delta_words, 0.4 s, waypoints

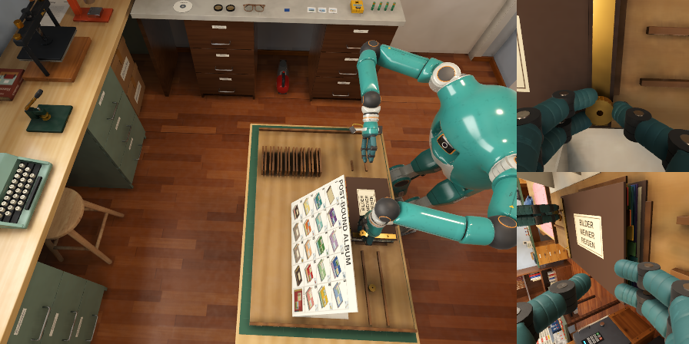R 448 1090 652, -2 51 -86, 3 86 51, 20, tips 0 -19 145, 12 18 147, -12 18 146. L 387 1121 353, 0 100 0, -6 0 -100, 12, tips 0 15 145, 12 -13 146, -12 -16 147. Base. Camera 2002, 0 88 48, 100 0 0

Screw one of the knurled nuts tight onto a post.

R right 0 open 1t500501500i500500500m500500500 L down 8 close 12t500479490i500516493m500519492 B500500500
